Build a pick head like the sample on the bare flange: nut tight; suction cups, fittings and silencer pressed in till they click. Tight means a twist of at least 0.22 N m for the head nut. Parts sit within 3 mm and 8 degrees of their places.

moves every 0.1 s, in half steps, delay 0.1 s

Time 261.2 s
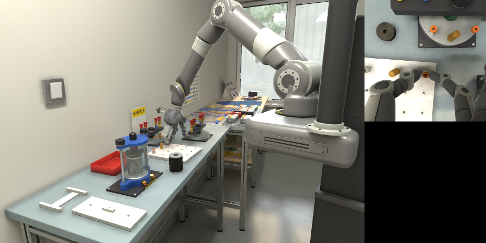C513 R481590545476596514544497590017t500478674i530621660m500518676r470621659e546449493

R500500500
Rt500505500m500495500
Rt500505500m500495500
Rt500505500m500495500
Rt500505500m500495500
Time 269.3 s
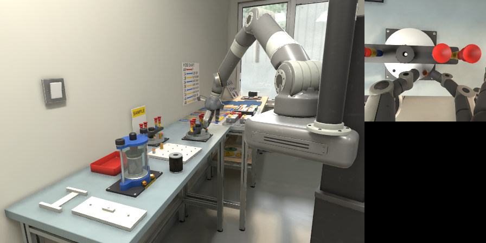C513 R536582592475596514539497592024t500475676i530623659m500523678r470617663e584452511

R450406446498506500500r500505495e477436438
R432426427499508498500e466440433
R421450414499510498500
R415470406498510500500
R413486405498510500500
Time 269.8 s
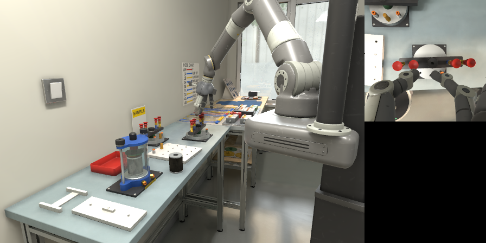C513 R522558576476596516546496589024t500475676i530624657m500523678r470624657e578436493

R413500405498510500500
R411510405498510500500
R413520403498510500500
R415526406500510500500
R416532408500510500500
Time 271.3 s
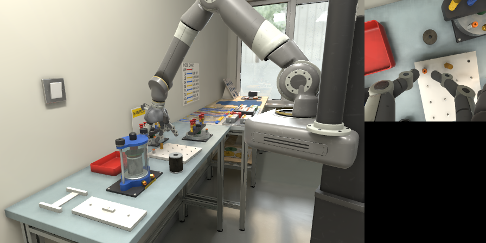C513 R465581514481596520566497575024t500475676i530624657m500523678r470624657e533440465

hold
R500500500
R500502500
R500512500
R500522500
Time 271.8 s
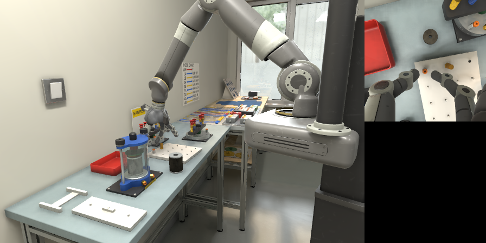C513 R465582514481596520566497575024t500475676i530624657m500523678r470624657e533441465

R500530500
R500532500
R502528500
R500518500
R500508500
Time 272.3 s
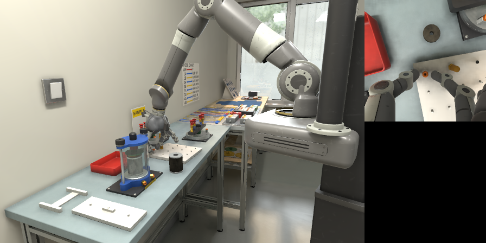C513 R466590514481596520566497575024t500475676i530624657m500523678r470624657e529445466

hold
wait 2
Rt500504500m500496500
hold
Rt500504500
Rt500504500m500496500
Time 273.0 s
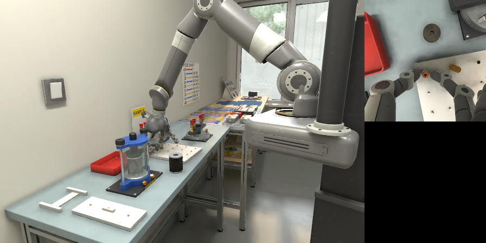C513 R465590514481596520566497575019t500478676i530624657m500520678r470624657e528445467

Rt500504500
Rt500504500m500496500
Rt500504500m500496500
Rt500499500m500500501
Rt500502499i500497503m500497498r500497503
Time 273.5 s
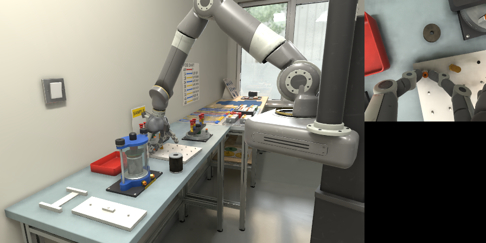C513 R465590514481596520566497575011t500482676i530624657m500516678r470624657e528445467

Ri500493506m500496498r500495504
R500496500t500504499i500493506m500495498r500494505
R500486500m500496499r500493506
R502472500i500495503r500494505
R502458500i500496503r500493505
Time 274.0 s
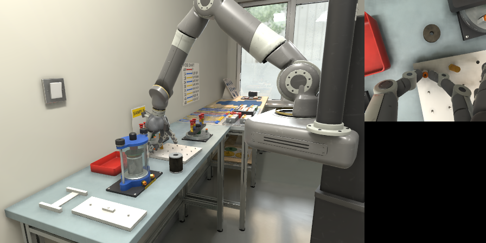C513 R465589514481596520566497575010t500483676i530618663m500516678r470618662e529445466

R512442503i500496503
R530426506i500496503r500496502
R555422512500498500500
R584432519
R602452530498498500500
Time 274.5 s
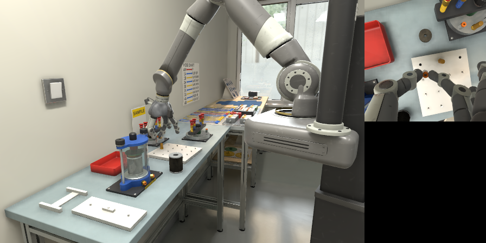C513 R472572515480596520565497576010t500483676i530612667m500516678r470610667e541434463

R609470540498496500500
R608486553e575478530
R603498564500496500500
R597510574500494500500
R591518581499496498500
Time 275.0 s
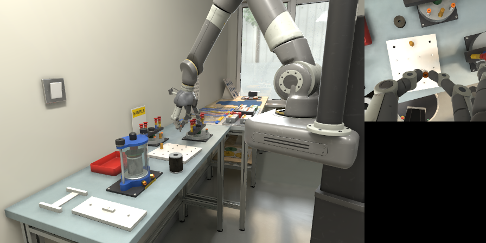C513 R501565528479596520563497578010t500483676i530611668m500516678r470610667e562425468

R580524591499498498500
R568530596500496500500
R559536600500496500500
R552538604500498500500
R539540597500498500500
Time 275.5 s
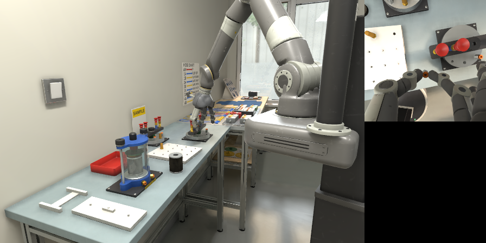C513 R521572553479596518559498581010t500483676i530611668m500516678r470610667e572431486

R529540582502498500500
R516534558502498500500
R508526535
R502516515
R501506504
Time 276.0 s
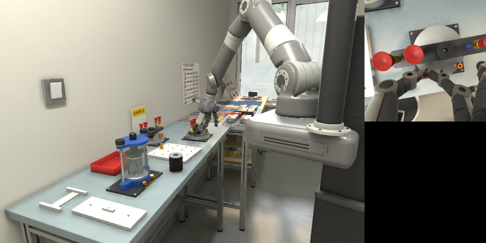C513 R528582572479596517558498582010t500483676i530611668m500516678r470610667e576443501

hold
hold
hold
R500506500504500499500
R500512500507500498500
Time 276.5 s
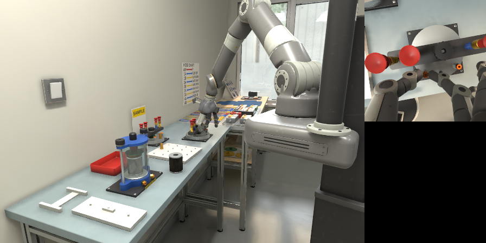C513 R529583573479596518558498582010t500483676i530611668m500516678r470610667e575444502

R499516498
R500514498
R502508500
hold
hold
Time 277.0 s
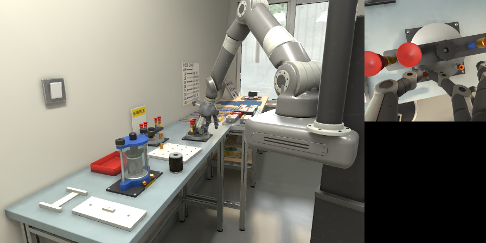C513 R529586573480596520558495581010t500483676i530611668m500516678r470610667e573445502

hold
R500502500t500509497i500500499m500485494r500501500
R500504500t500519491i500498501m500470485r500499501
R500506500t500528485i500495503m500458474r500495503
R500508500t500528485i500493504m500458474r500492505
R500510500t500528485i500492505r500492505
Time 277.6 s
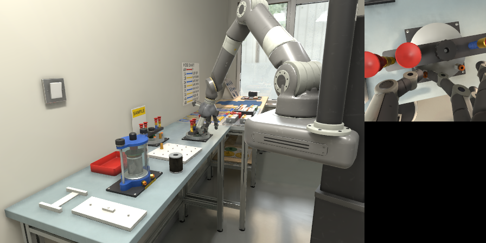C513 R529587573480596520558495581006t500484675i530609669m500514677r470609668e573445503

R500514498i500492505m500458474r500492504
R500520498i500492504r500492504
R500526498
R500526498r500496502
R500522498i500498501
